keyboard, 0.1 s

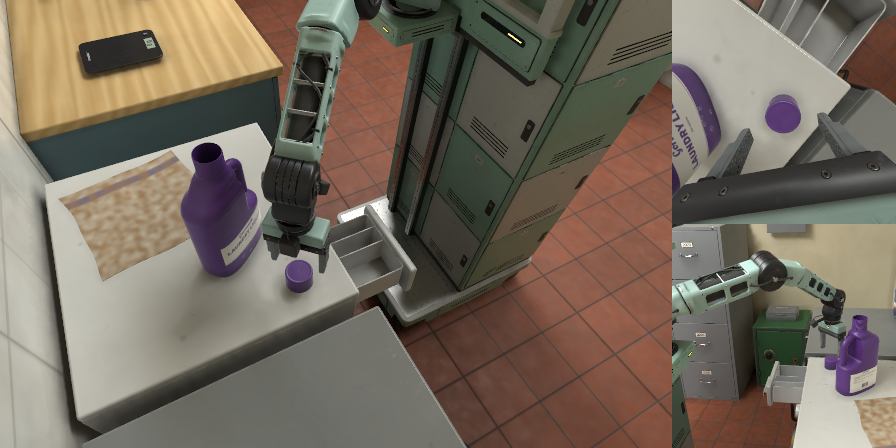R -53 709 450, 0 100 0, 96 0 -29, 87. Camera 1642, 2 80 60, 100 -3 0

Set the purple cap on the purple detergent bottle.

> f13 x5
